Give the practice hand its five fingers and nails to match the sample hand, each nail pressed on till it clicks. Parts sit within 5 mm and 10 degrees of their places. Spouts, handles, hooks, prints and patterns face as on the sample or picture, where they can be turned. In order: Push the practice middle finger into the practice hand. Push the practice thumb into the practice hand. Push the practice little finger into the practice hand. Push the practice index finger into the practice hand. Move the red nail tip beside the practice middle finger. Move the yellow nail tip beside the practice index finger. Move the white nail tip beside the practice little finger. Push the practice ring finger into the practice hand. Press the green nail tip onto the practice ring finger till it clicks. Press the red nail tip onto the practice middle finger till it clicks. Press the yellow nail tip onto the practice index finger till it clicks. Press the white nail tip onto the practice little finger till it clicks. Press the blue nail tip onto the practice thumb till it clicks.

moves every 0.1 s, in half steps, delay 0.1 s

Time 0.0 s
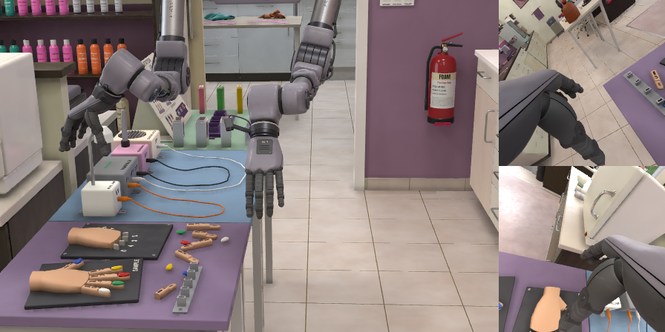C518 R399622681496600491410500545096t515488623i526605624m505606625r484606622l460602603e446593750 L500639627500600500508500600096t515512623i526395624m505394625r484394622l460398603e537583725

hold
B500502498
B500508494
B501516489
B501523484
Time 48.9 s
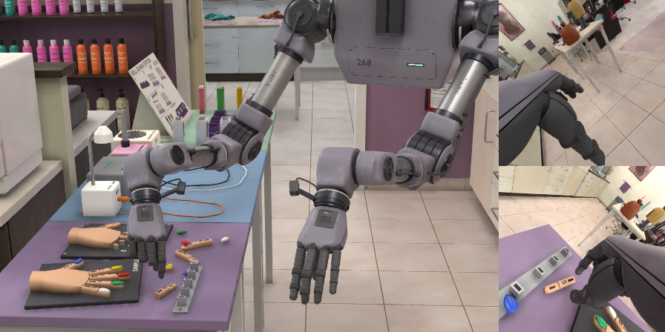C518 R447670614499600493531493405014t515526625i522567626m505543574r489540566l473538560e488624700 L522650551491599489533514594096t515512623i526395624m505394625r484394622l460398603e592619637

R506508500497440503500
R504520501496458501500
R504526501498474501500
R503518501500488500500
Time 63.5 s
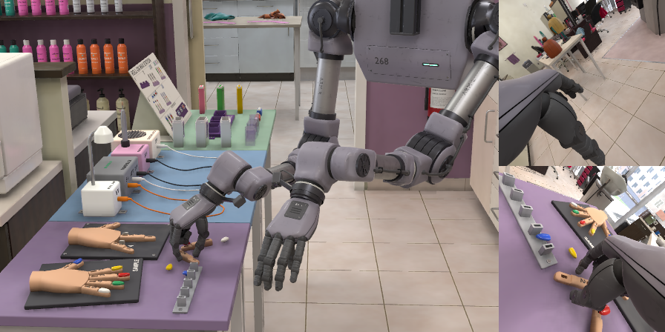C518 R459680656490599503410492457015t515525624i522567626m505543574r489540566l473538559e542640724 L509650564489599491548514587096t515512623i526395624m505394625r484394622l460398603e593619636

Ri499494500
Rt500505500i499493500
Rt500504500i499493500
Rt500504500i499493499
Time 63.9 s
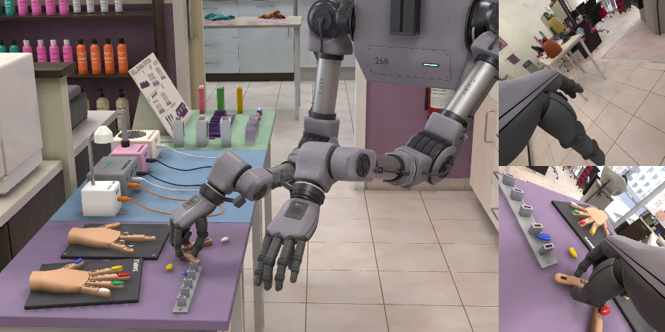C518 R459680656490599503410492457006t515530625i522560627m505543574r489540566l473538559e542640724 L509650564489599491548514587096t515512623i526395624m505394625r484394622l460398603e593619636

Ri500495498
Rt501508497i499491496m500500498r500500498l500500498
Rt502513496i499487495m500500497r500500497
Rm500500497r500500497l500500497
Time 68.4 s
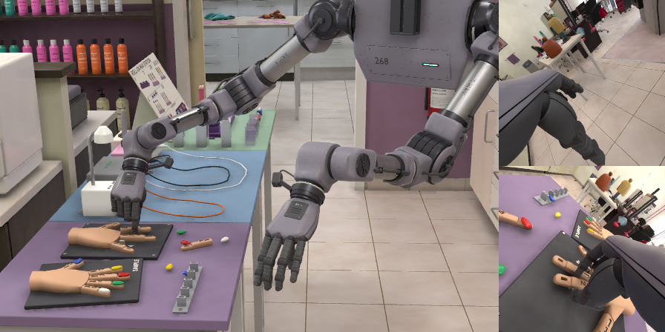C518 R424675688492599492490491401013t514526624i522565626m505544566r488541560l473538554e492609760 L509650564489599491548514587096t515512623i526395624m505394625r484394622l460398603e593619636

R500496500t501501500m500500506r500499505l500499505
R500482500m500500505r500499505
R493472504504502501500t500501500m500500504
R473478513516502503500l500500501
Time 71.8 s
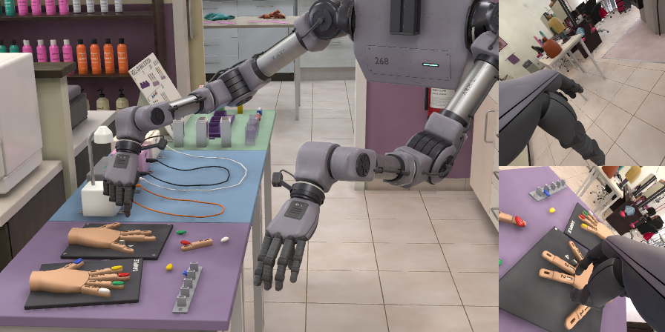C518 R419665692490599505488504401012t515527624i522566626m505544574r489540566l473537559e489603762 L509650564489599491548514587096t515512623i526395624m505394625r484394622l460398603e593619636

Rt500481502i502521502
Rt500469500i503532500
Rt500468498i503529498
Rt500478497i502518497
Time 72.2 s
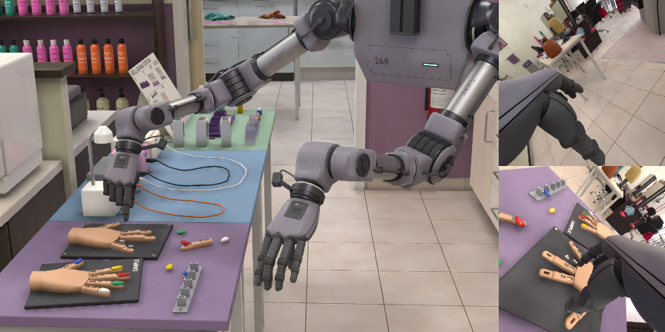C518 R419665692490599505488504401057t515498625i525598627m505544574r489540566l473537559e489603762 L509650564489599491548514587096t515512623i526395624m505394625r484394622l460398603e593619636

hold
hold
hold
R516502491497506499500t500506501i500498500
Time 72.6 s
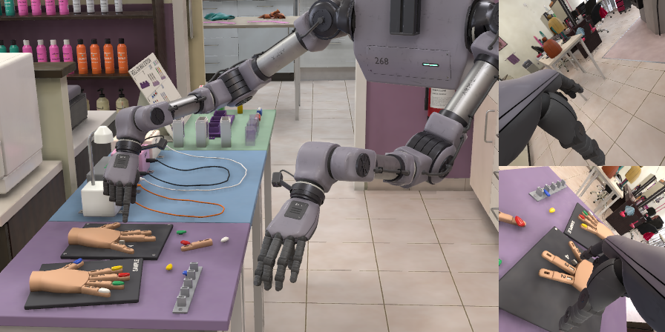C518 R419665692490599505488504401071t515488623i526604625m505544574r489540566l473537559e489603762 L509650564489599491548514587096t515512623i526395624m505394625r484394622l460398603e593619636

R536508480497516497500t500509502i499495501
R562514470498526494500t500511501i499493500
R583518459496536493500t500511499i499493499
R594520453494542494500t500511495
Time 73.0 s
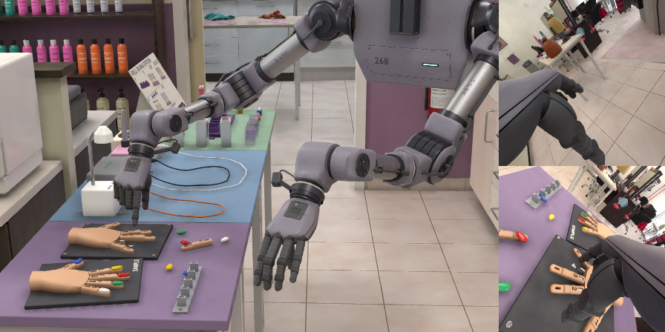C518 R432667686494600504470503405053t515500624i525594626m505544574r489540566l473537559e496608766 L509650564489599491548514587096t515512623i526395624m505394625r484394622l460398603e593619636

R597520450492544494500t500510491i499494497
R594522451492542494500t500509487i499492493
R577526459492534496500t500509489i499490489
R548530474495522497500t500510493i499491487
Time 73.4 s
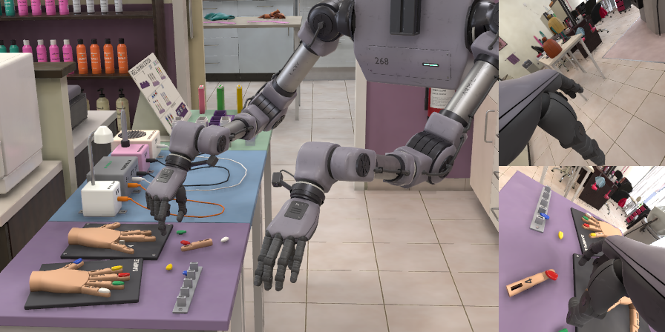C518 R452672676499600499443499418034t515514611i524582619m505544574r489540566l473537559e514625761 L509650564489599491548513587096t515512623i526395624m505394625r484394622l460398603e593619636

R524530488499512498500t500510497i499491491
R507520496500504500500t500508499i499491496
Ri499490499
Ri499494500
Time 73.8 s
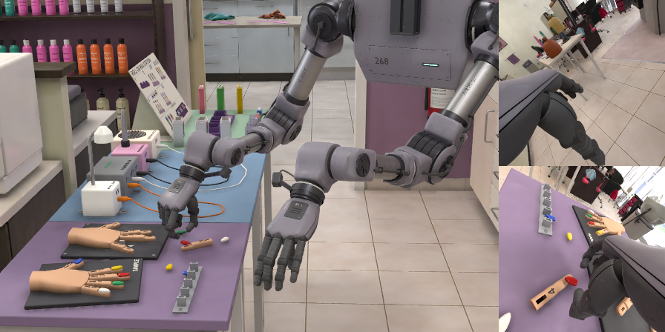C518 R455676674500600499439499421018t515524609i523570610m505544574r489540566l473537559e520629758 L509650564489599491548514587096t515512623i526395624m505394625r484394622l460398603e593619636

Ri499495500
Ri499496500
Rt500501500
Rt500503500
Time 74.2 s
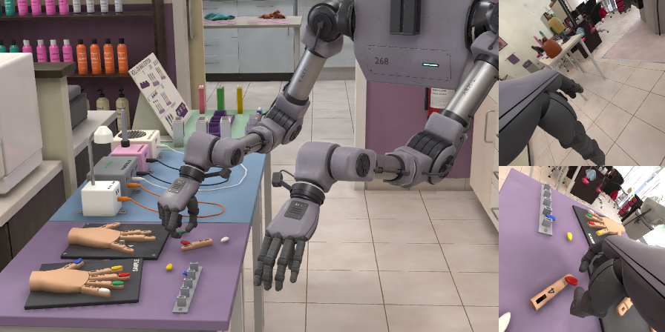C518 R455676674500600499439499421013t515526609i522564610m505544574r489540566l473537559e520629758 L509650564489599491548514587096t515512623i526395624m505394625r484394622l460398603e593619636

Rt500502500
Rt501502499i500497499r500501499
Rt500500499i500500499r500501500
Ri500499499
Rt500501500i500501500r500500501
R501506497
R504516492
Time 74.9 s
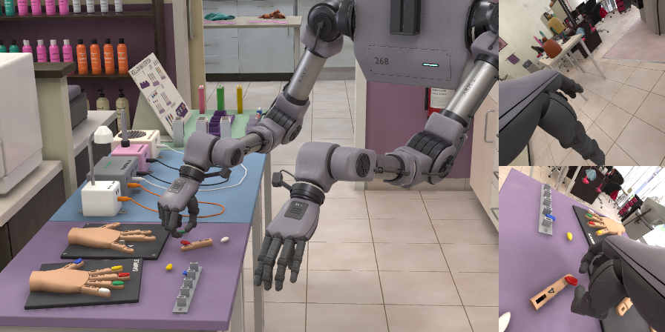C518 R455677674500600499439499421010t516528608i522563609m505544574r489540566l473537559e521630757 L509650564489599491548514587096t515512623i526395624m505394625r484394622l460398603e593619636

R505520490500498500500
R502520493
R499514498
R500506500
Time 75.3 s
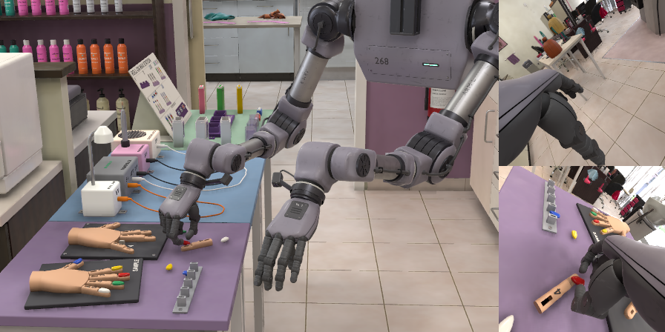C518 R455681672500600499439499420010t516529608i522563609m505544574r489540566l473537559e523631754 L509650564489599491548514587096t515512623i526395624m505394625r484394622l460398603e593619636

hold
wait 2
Rt500504500i500497500
Rt500505500i500496500
Ri500496500
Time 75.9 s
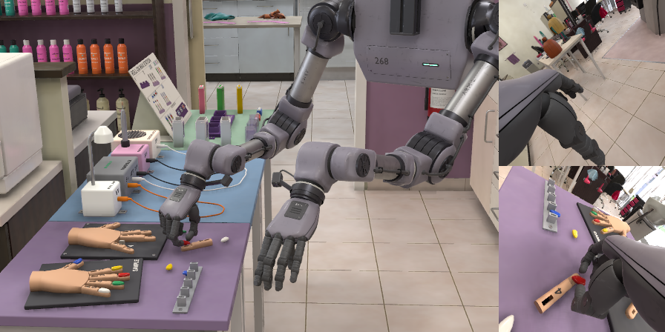C518 R456681672500600499439499420007t516531608i522562609m505544574r489540566l473537559e523632754 L509650564489599491548514587096t515512623i526395624m505394625r484394622l460398603e593619636

Rt500503500i500496500
Ri500496500
Rt500502500i500496500
Rt499500500i500500501
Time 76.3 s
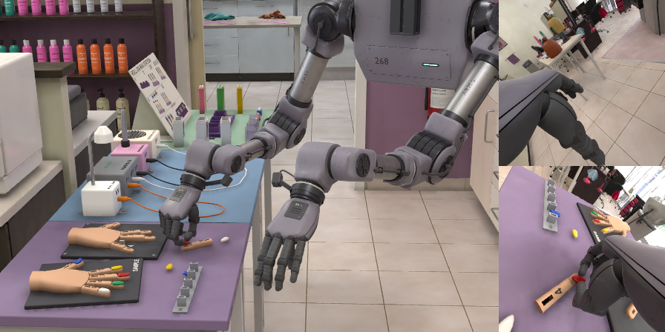C518 R456681672500600499439499420001t516534608i522557609m505544574r489540566l473537559e523632754 L509650564489599491548514587096t515512623i526395624m505394625r484394622l460398603e593619636

Rt500501499i500498499r500500499
Rt501503498i500497497m500500497r500500497l500500498
hold
Rt501505498i500496498m500500497r500500497l500500497
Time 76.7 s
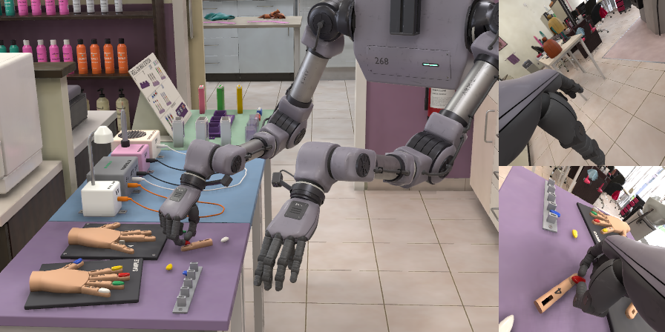C518 R456681672500600499439499420001t515534608i522557609m505544572r489540564l473537558e523632754 L509650564489599491548514587096t515512623i526395624m505394625r484394622l460398603e593619636

Rm500500497r500500497
Rm500500497l500500498
Rm500500497r500500497l500500498
hold
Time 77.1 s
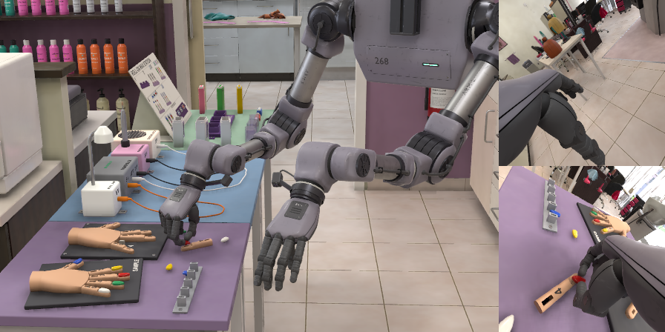C518 R456681672500600499439499420001t515534608i522557609m505544569r489540561l473537555e523632754 L509650564489599491548514587096t515512623i526395624m505394625r484394622l460398603e593619636

R500492500t501509496i499491495m500500497r500501498l500501499
R498480501t502515493i499485491l500501499
R489472504500494500500t503518491i499483489m500501498r500501498l500501499
R473470508500488500500m500501498r500501498l500501498
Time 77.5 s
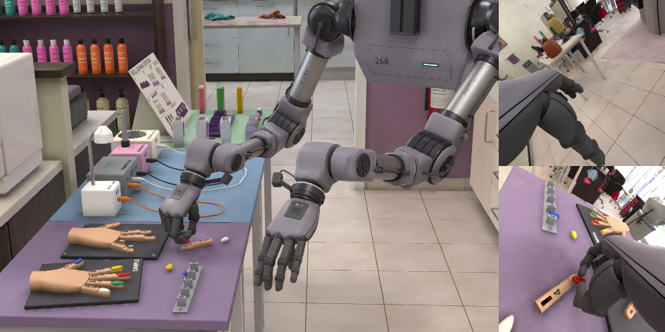C518 R455678672500600499440499420001t515534608i522557610m505544565r488541559l473538554e520630756 L509650564489599491548514587096t515512623i526395624m505394625r484394622l460398603e593619636

R450476516502478499500m500501498
R429486522502466499500t503516491i499485490r500501499
R417494524500460500500t503515492i499485491m500500499r500501499l500501499
R416498525498462501500i499486491
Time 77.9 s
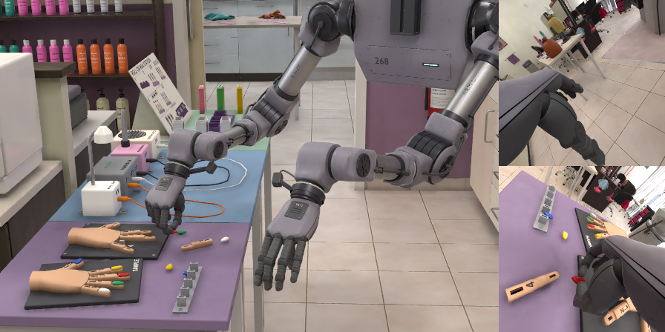C518 R443674676500600500457500410001t515534609i522557610m505545563r488543557l473539552e504620759 L509650564489599491548514587096t515512623i526395624m505394625r484394622l460398603e593619636

R431502522498468501500t503514493l500501499
R456508514500478500500i499487491
R479510507500488500500t502513493i499487492
Ri499488492
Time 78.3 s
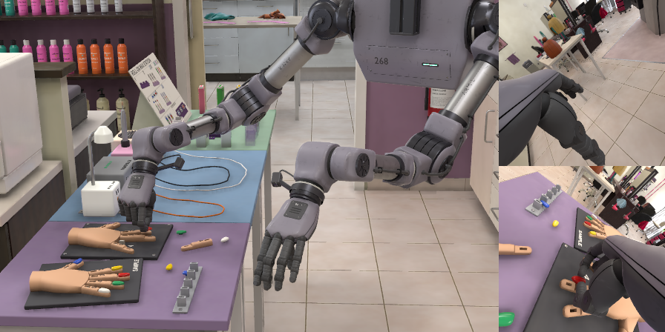C518 R430675680500600499477499403001t515534609i522556610m505545563r488543556l472540551e496615755 L509650564489599491548514587096t515512623i526395624m505394625r484394622l460398603e593619636

Rt502513494
hold
hold
R506500500
